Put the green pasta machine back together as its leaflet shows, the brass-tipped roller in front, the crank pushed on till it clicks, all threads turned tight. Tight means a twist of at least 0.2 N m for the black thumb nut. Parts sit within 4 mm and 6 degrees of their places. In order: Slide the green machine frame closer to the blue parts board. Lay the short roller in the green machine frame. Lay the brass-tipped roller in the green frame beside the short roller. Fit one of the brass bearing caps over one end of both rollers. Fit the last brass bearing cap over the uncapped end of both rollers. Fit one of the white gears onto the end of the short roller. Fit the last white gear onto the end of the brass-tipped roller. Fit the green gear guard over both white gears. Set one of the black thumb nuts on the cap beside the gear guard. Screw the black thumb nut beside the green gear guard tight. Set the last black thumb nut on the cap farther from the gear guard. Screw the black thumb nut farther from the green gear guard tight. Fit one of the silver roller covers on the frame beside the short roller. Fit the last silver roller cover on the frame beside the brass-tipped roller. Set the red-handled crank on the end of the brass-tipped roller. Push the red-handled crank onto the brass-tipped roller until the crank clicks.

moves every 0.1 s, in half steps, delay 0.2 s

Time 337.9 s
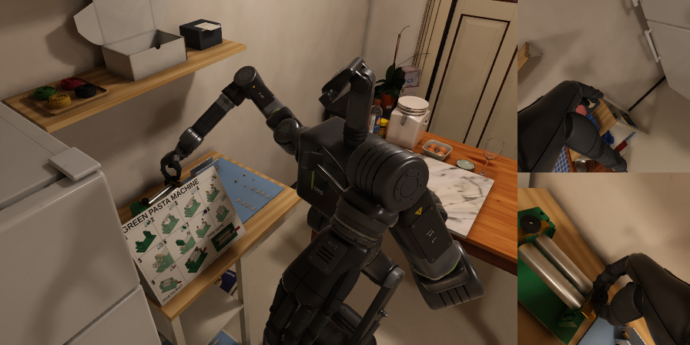C537 R407735553501600501404500530018t512529625i526560626m510565626r490541562l478541556e487646582 L513616325500600500577500564096t515512623i521394624m504394625r487393622l472396602e575631350

Rt506512496i495496498m497490497
Rm498491497
Rt503499500i498501500m497498500
Rt502496500i500504500m496502500
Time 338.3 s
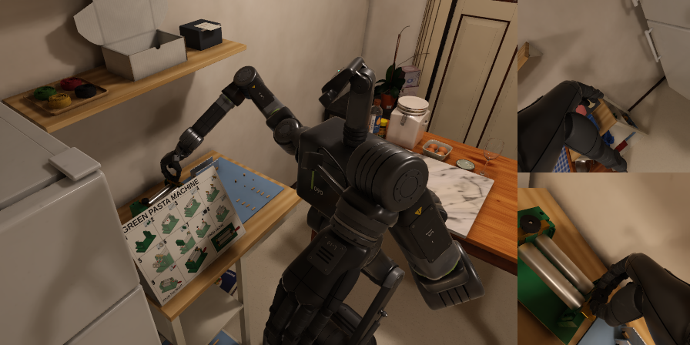C537 R407735553501600501404500530018t519529624i520564626m504561626r490541562l478541556e487646582 L513616325500600500577500564096t515512623i521394624m504394625r487393622l472396602e575631350

Rt502496500i501504500m496503500
Rt498496500i505502500m500504500
Rt492497500i509498500m506506500
Rt487499500i511494500m511506500
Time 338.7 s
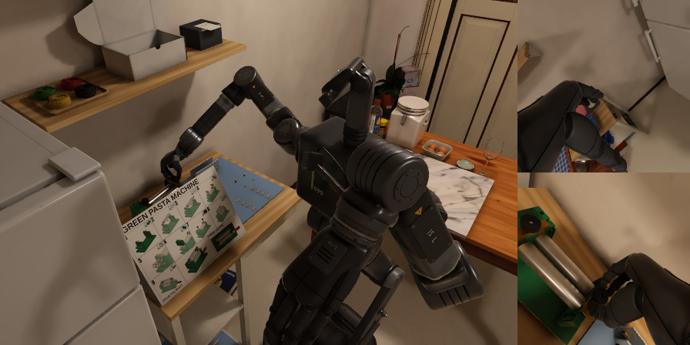C537 R407735553501600501405500530024t522526624i520568626m499563626r490541562l478541556e487646582 L513616325500600500577500564096t515512623i521394624m504394625r487393622l472396602e575631350

Rt487501500i509492500m511505500
Rt493505500i503493500m507500500
Rt500510499i497493499m502494499
Rt504514498i494492498m499491498
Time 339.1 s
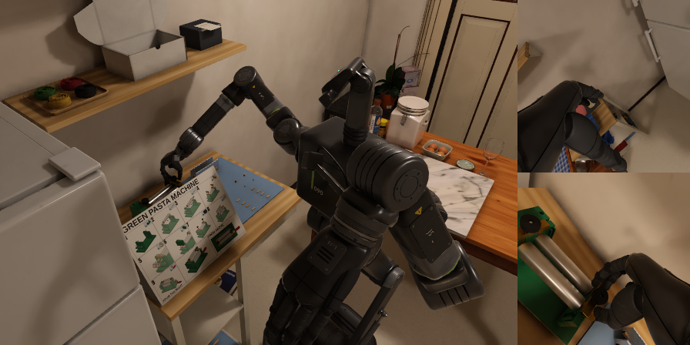C537 R407735553501600501405501530026t508525624i532562626m511569626r490541562l478541556e487646582 L513616325500600500577500564096t515512623i521394624m504394625r487393622l472396602e575631350

Rt507511498m498491498
Ri497496499
Rt507510498i496497499
Rt507510498m496492498
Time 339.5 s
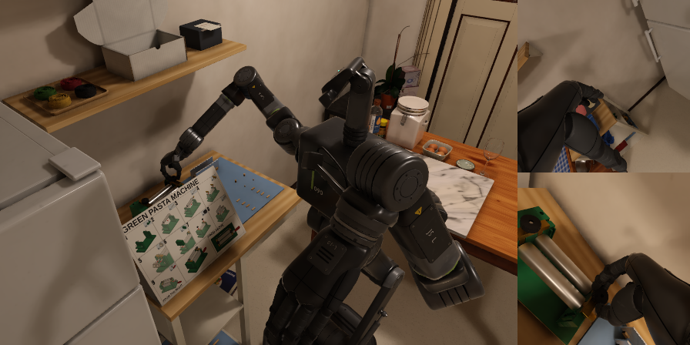C537 R407735553501600501404500530016t509530624i529557625m512565626r490541562l478541556e487646582 L513616325500600500577500564096t515512623i521394624m504394625r487393622l472396602e575631350

Rt508511497i495498498m495492497
Rt508511497i495497498m495491498
Rt508512496i494497498m496490497
Ri494496498m496490497
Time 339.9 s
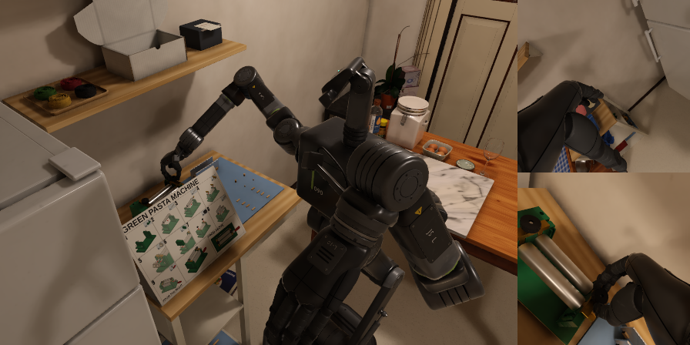C537 R407735553501600501404500530018t513529625i526561626m508564626r490541562l478541556e487646582 L513616325500600500577500564096t515512623i521394624m504394625r487393622l472396602e575631350

Rt505513496
Rt503501500i498501500m497498500
Rt503498500i500503500m497501500
Rt503496500i501504500m496502500
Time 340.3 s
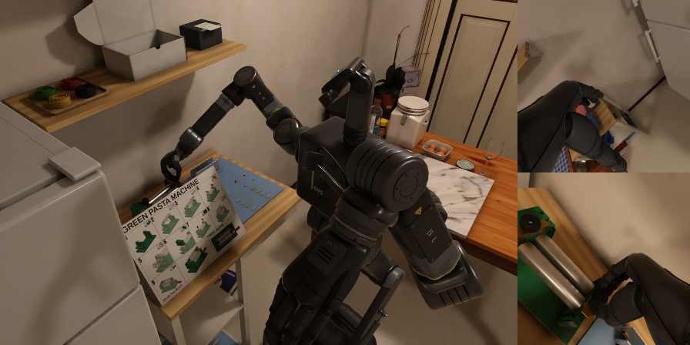C537 R407735553501600501404500530018t520529624i519565626m503561625r490541562l478541556e487646582 L513616325500600500577500564096t515512623i521394624m504394625r487393622l472396602e575631350

Rt500496500i502502500m498503500
Rt494496500i506499500m504505500
Rt488498500i510495500m509506500
Rt487500500i511493500m512505500
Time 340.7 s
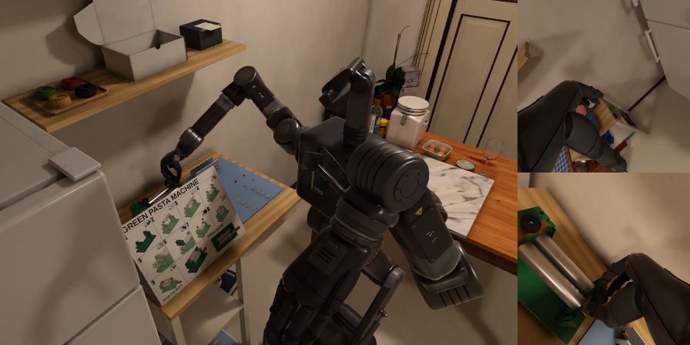C537 R407735553501600501405500530025t521525624i521568626m499563626r490541562l478541556e487646582 L513616325500600500577500564096t515512623i521394624m504394625r487393622l472396602e575631350

Rt491503500i506493500m509502500
Rt497508499i500493499m504497499
Rt503513498i495492498m500493498
Rt504514498i494493498m498491498
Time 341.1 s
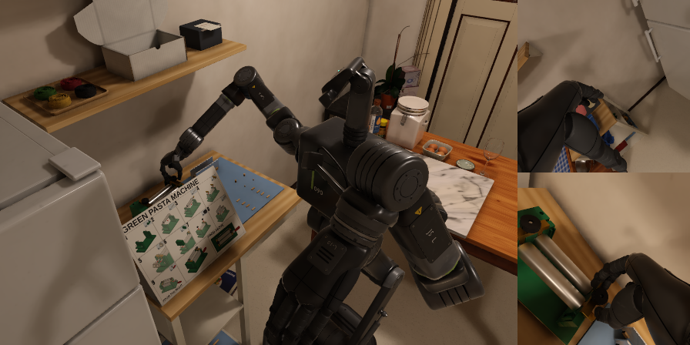C537 R407735553501600501405500530024t507526624i532560626m512569626r490541562l478541556e487646582 L513616325500600500577500564096t515512623i521394624m504394625r487393622l472396602e575631350

Rt506510498i496496499m498492498
Rt507510498m498492498
Rt508510498i496497499m497492498
Rt508510497i495498498m496492498
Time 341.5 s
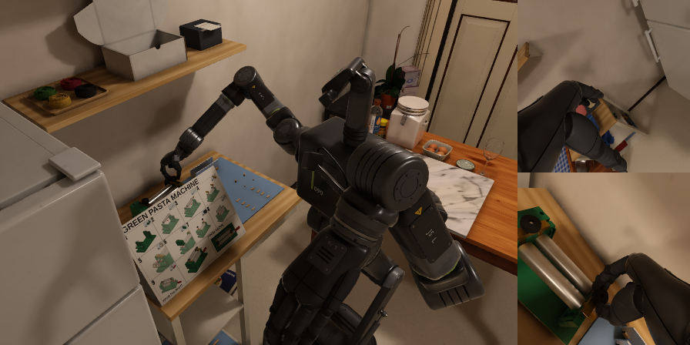C537 R407735553501600501404500530016t509530624i528558625m512565625r490541562l478541556e487646582 L513616325500600500577500564096t515512623i521394624m504394625r487393622l472396602e575631350

Rt508511497i494498498m495491498
Rt508512497i495497498m495491498
Rt507512497i495496499m495490498
Ri495496498
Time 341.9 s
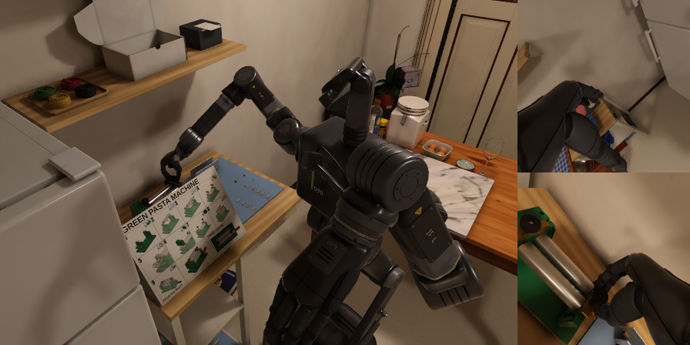C537 R407735553501600501404500530019t514529624i524562625m508564626r490541562l478541556e487646582 L513616325500600500577500564096t515512623i521394624m504394625r487393622l472396602e575631350

Rt505513496m498491497
Rt503499500i499502500m497499500
Rt503496500i501504500m496502500
Rt501495500m497504500
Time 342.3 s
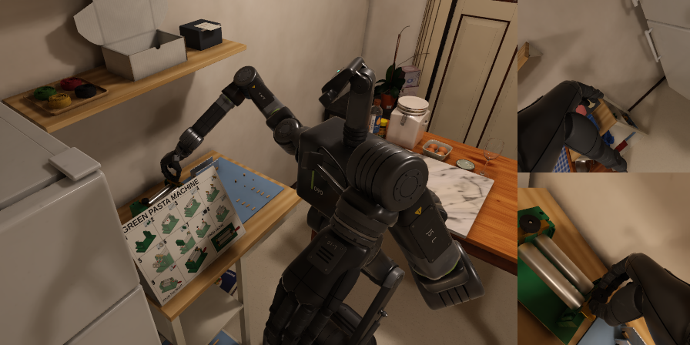C537 R407735554501600501405500530018t521529624i519565626m502560626r490541562l478541556e487646582 L513616325500600500577500564096t515512623i521394624m504394625r487393622l472396602e575631350

Rt496496500i505501500m502505500
Rt490498500i509497500m507506500
Rt486500500i511493500m511506500
Rt489502500i508492500m510504500
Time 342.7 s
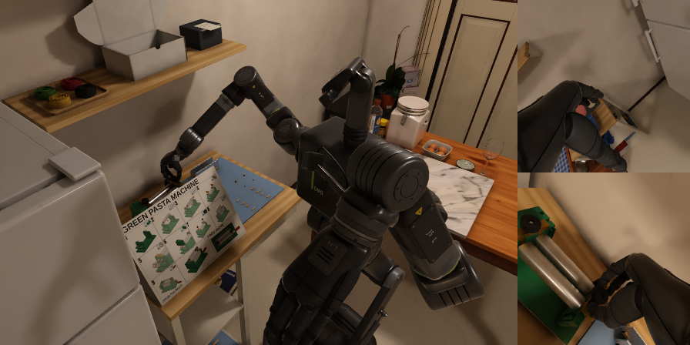C537 R407735553501600501405500530027t520524624i523568626m501564626r490541562l478541556e487646582 L513616325500600500577500564096t515512623i521394624m504394625r487393622l472396602e575631350

Rt495505499i502493499m506499499
Rt501511499i497493499m502494499
Rt504514498i494493498m499491498
Rt507511498m498492498
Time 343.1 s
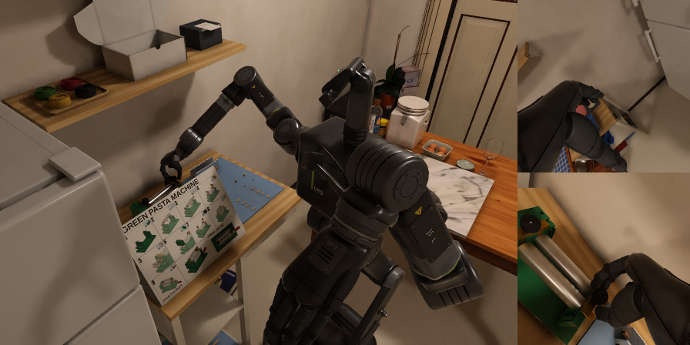C537 R407735553501600501405501530021t507527624i532559625m512568625r490541562l478541556e487646582 L513616325500600500577500564096t515512623i521394624m504394625r487393622l472396602e575631350

Ri496496499m498492498
Rt507510498i497497499m497492498
Rt507510498i496497499m496492498
Rt508511497i495497498m495492498
